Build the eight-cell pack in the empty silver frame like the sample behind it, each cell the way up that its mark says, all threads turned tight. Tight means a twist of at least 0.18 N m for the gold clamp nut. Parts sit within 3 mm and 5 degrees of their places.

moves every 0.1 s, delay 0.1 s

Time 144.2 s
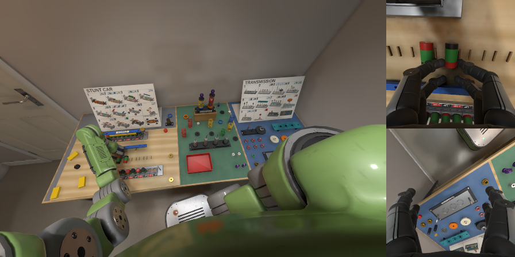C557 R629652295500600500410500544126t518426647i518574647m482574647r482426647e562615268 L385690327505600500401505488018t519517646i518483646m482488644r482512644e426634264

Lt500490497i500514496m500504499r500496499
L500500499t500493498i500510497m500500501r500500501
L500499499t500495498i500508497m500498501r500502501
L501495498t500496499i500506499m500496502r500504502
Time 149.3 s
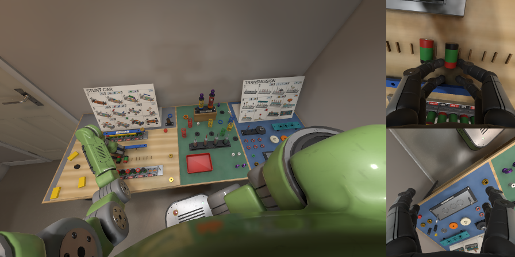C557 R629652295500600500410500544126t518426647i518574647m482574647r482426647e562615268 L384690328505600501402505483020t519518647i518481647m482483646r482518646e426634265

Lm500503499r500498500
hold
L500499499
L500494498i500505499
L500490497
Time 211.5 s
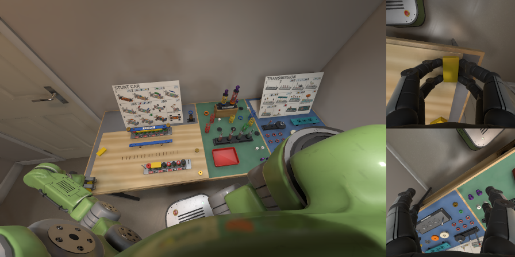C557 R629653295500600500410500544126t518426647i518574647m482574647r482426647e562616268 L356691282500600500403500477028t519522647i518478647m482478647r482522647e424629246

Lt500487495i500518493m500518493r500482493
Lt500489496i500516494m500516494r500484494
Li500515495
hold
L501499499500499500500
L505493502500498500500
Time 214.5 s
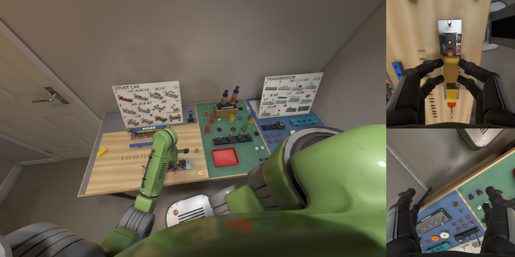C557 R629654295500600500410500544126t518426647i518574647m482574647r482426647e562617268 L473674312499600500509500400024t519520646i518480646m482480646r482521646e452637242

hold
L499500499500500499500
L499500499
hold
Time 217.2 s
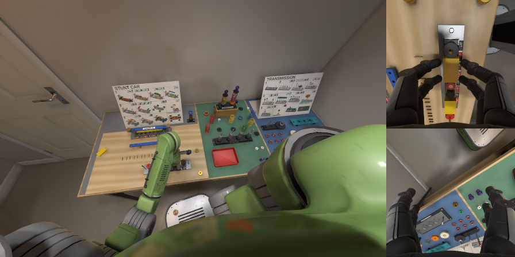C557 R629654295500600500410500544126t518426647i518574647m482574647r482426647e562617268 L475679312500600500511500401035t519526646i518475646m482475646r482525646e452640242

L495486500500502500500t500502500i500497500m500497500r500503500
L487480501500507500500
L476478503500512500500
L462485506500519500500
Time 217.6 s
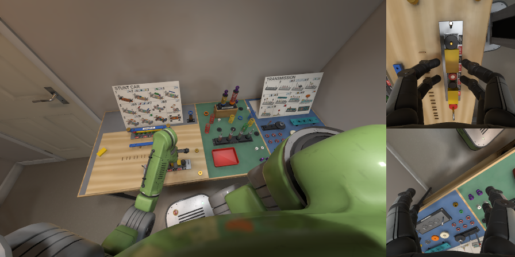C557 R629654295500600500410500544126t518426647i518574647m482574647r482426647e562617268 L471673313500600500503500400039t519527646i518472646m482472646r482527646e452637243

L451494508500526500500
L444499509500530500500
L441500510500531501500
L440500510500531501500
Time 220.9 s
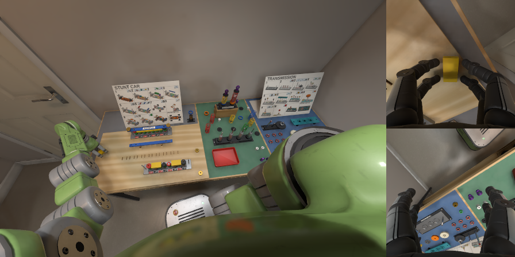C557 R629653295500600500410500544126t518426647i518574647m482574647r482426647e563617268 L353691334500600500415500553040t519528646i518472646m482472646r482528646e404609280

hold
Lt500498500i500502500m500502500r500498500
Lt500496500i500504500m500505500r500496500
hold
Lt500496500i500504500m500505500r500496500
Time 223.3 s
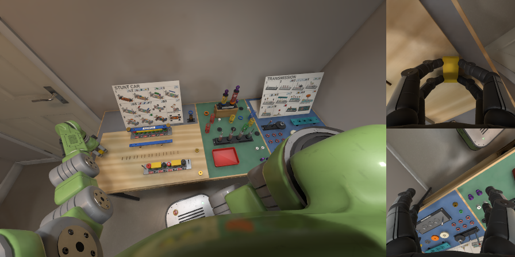C557 R629653295500600500410500544126t518426647i518574647m482574647r482426647e563617268 L353691334500600500415500553024t519520646i518479646m482480646r482521646e404609280

L518479495500504500500
L529467492500507500500
L541461490500510500500m500516494r500484494
L551460488500512500500
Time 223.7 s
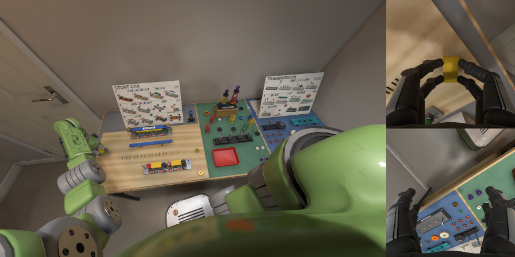C557 R630653295500600500410500544126t518426647i518574647m482574647r482426647e563617268 L361682332500600500419500559024t519520646i518479646m482480646r482521646e412612274

L556468487499513499500
L557481487499513499500
L557492488499514499500
L556498488499514499500
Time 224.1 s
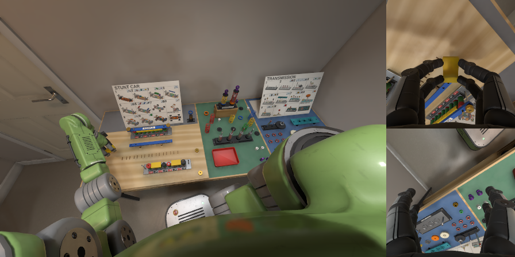C557 R629653295500600500410500544126t518426647i518574647m482574647r482426647e562617268 L383669328499600501431498573024t519520646i518479646m482480646r482521646e427615264

L556500487499514499500
L557501486499514498500
L557500486499514498500
L557500486499513499500
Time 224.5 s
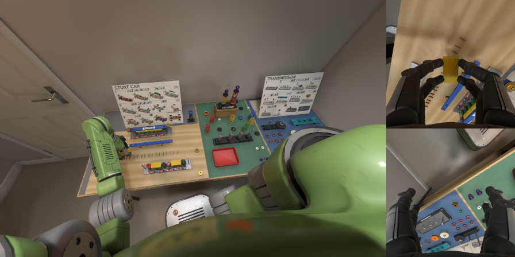C557 R629653295500600500410500544126t518426647i518574647m482574647r482426647e562617268 L408668322499600501448499586024t519520646i518479646m482480646r482521646e440618252

Re500501500 L557501487500513499500e517497476
L557501487500514499500
L557501487500514499500
L556502486499513499500
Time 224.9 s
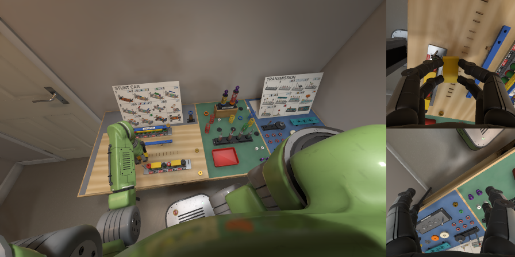C557 R629654295500600500410500544126t518426647i518574647m482574647r482426647e562618268 L433669317499600501467499594024t519520646i518479646m482480646r482521646e447618242

L551506487499512499500
L544512489500511499500
L533515492500509499500
L521514495500505499500
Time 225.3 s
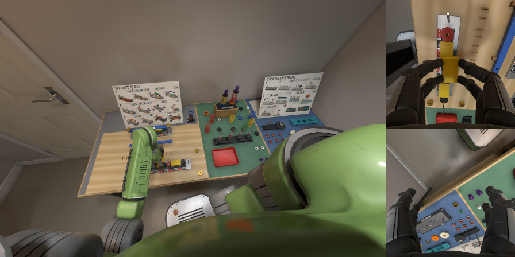C557 R629654295500600500410500544126t518426647i518574647m482574647r482426647e562618268 L455672312499600500484500599024t519520646i518479646m482480646r482521646e449620236

L511510497500503499500
L504504498
L500500499500500499500
hold
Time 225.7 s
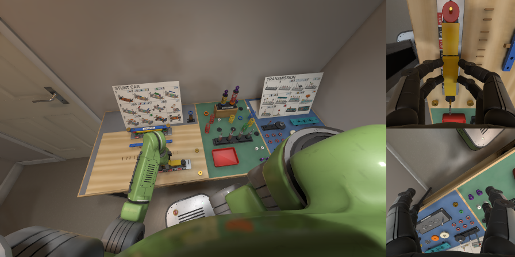C557 R629654295500600500410500544126t518426647i518574647m482574647r482426647e562618268 L462676311499600500490500600024t519520646i518479646m482480646r482521646e449622235

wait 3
L499500499
hold
L499500499
hold
hold
L499501499
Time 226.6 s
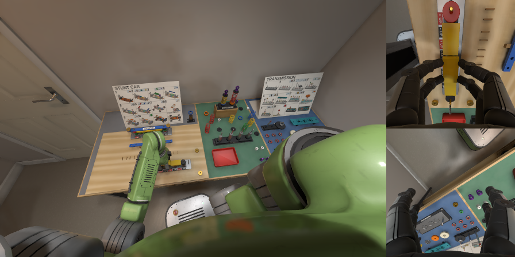C557 R629654295500600500410500544126t518426647i518574647m482574647r482426647e562618268 L462676311500600500490500599024t519520646i518479646m482480646r482521646e449622235

L499503499
L500504499
L500505499
L499505500
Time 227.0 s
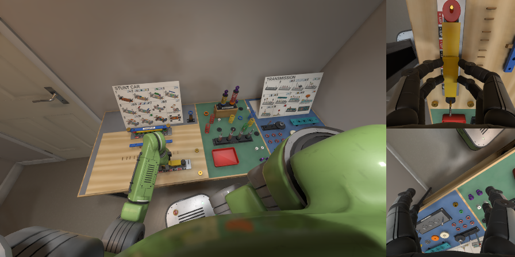C557 R629654295500600500410500544126t518426647i518574647m482574647r482426647e562618268 L462677310500600500490500599024t519520646i518479646m482480646r482521646e449622235

L499505500
L499504499
L499503499
hold
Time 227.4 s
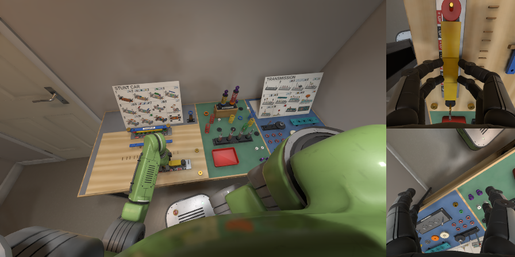C557 R629654295500600500410500544126t518426647i518574647m482574647r482426647e562618268 L461679311500600500490500599024t519520646i518479646m482480646r482521646e449623235

hold
Lt500492497i500512496m500512496r500488496
Lt500497499i500504499m500504499r500496499
Lt500501500i500499500m500499500r500501500
Lt500501500i500499500m500499500r500501500
Lt500502500i500498500m500498500r500502500
Lt500502500i500498500m500498500r500502500
Lt500502500i500498500r500502500
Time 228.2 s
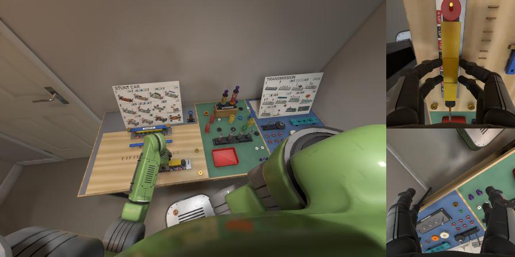C557 R629654295500600500410500544126t518426647i518574647m482574647r482426647e562618268 L461680311500600500490500599030t519523646i518477646m482477646r482523646e449623235

Lm500498500
L500499499t500502500i500499500m500498500
Li500499500r500501500
L499498499
L498494500i500499500m500499500
L497488502t500498500i500502500m500502500r500498500
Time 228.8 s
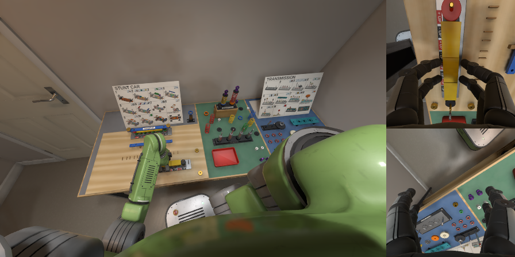C557 R629654295500600500410500544126t518426647i518574647m482574647r482426647e562618268 L461679311500600500490500599034t519525646i518475646m482475646r482525646e449623235

L491485508i500504499m500504499r500496499
L485486516t500491497i500514496m500514496r500486496
L477492525t499500500i500501500m500501500r500499500
L469497532t500493499i500509498m500509498r500491498
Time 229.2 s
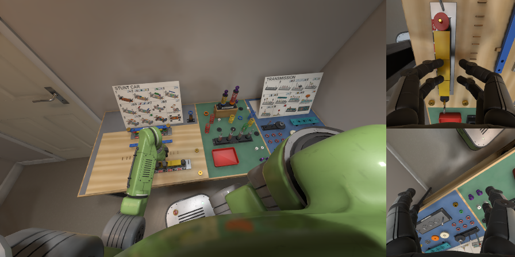C557 R629654295500600500410500544126t518426647i518574647m482574647r482426647e562618268 L457673316500600500490500599022t519520645i518482644m482482644r482518644e450621239

L465500537t500503502i500494503m500494503r500506503
L463501540501499500500i500495502m500495502
L462507540
L463514539
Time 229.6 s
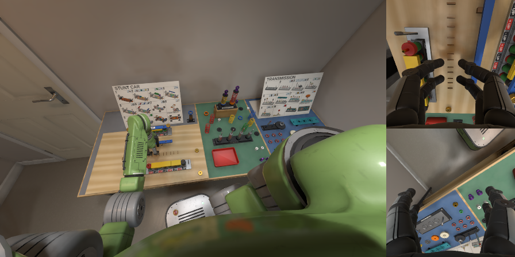C557 R629654295500600500410500544126t518426647i518574647m482574647r482426647e562618268 L441674333501600500489501599027t519522646i518479646m482479647r482521646e448619254

L467521534501499501500t500501500
L473524527
L482519518
L490512510
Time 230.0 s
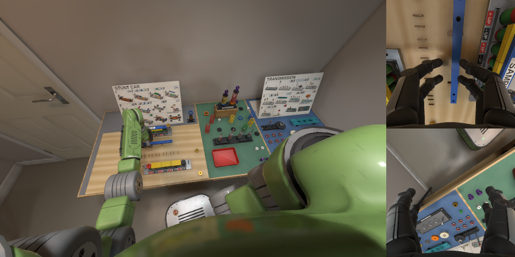C557 R629654295500600500410500544126t518426647i518574647m482574647r482426647e562618268 L428683346501600499488501599029t519523646i518477647m482477647r482523647e442619270

L496506504
hold
hold
hold
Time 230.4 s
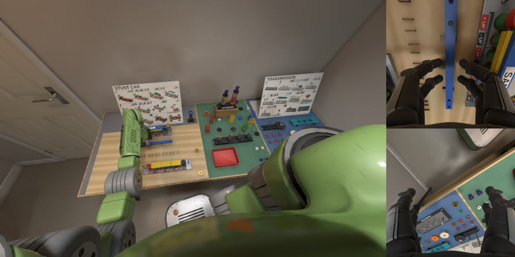C557 R629654295500600500410500544126t518426647i518574647m482574647r482426647e562618268 L427685349500600500488500599030t519523646i518477647m482477647r482523647e441619273

L499502498
L499506498
L500509498
L500510498
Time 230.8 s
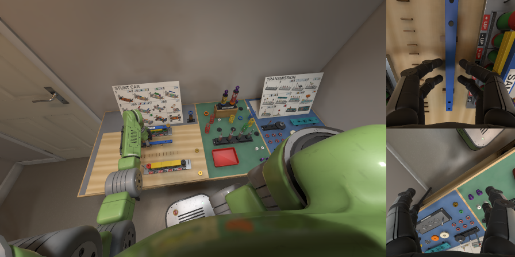C557 R629654295500600500410500544126t518426647i518574647m482574647r482426647e562618268 L427687348500600500488500599030t519523646i518477647m482477647r482523647e441620273

L500508498
L499505498
hold
hold
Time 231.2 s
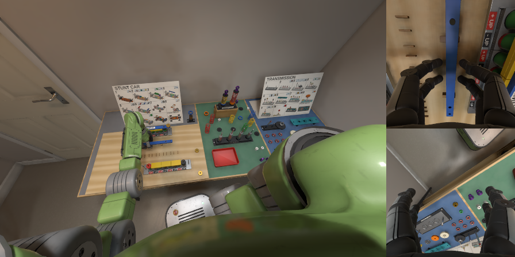C557 R629654295500600500410500544126t518426647i518574647m482574647r482426647e562618268 L427690348500600500488500599030t519523646i518477647m482477647r482523647e441621272

Lt500498500i500503500m500503500r500496500
Lt500495500i500505500m500505500r500494500
L500500499i500505500m500505500
Lt500495500i500505500m500505500r500494500
Lt500495500i500505500m500505500
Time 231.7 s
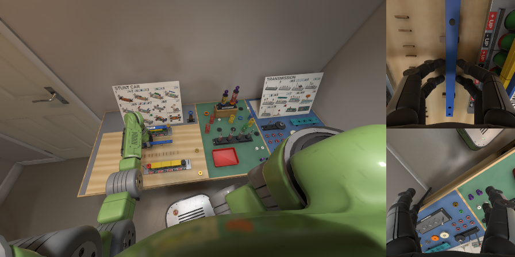C557 R629654295500600500410500544126t518426647i518574647m482574647r482426647e562618268 L427691348500600500488500599021t519518646i518481647m482481647r482518647e441621272

Lt500498499i500505498m500505498r500495498
Lt500491496i500516493m500516493r500484493
Lt500484492i500525487m500525487r500474486
Lt500483492m500525488r500474487
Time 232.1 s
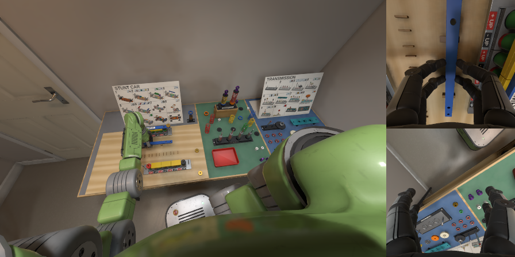C557 R629654295500600500410500544126t518426647i518574647m482574647r482426647e562618268 L427691348500600500488500599015t519516646i518485646m482484646r482515646e441621272

Lt500482492i500525488m500526487r500472486
Lt500481491i500527486m500528485r500471484
Lt500480491i500528486m500529485r500470484
hold
Lt500481491
hold
L500498499
L503492495
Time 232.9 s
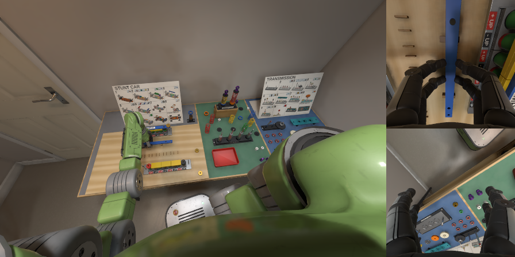C557 R629654295500600500410500544126t518426647i518574647m482574647r482426647e562618268 L427691348500600500488500599014t519515645i518485645m482485645r482515646e441621272

L508485489
L515473479
L523462470
L530461462
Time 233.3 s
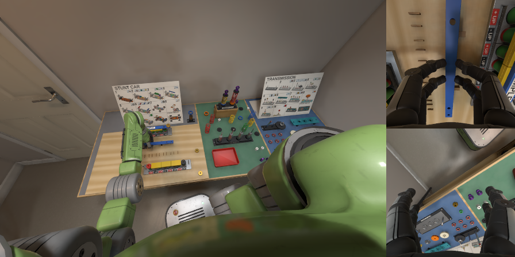C557 R629654295500600500410500544126t518426647i518574647m482574647r482426647e562618268 L431684343500600501488499599014t519515645i518485645m482485645r482515646e443621266

L535467456
L537479453
L536490454499499500500
L531497460
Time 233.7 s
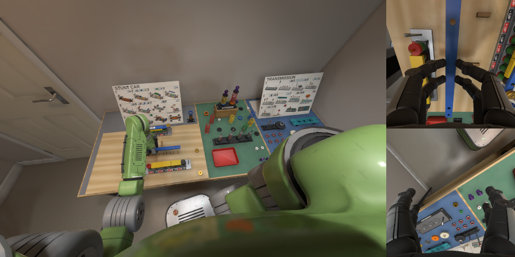C557 R629654295500600500410500544126t518426647i518574647m482574647r482426647e562618268 L445670326499600502488498599014t519515645i518485645m482485645r482515646e448619249

L525501467
L518505477498500499500
L511507485
L505505493
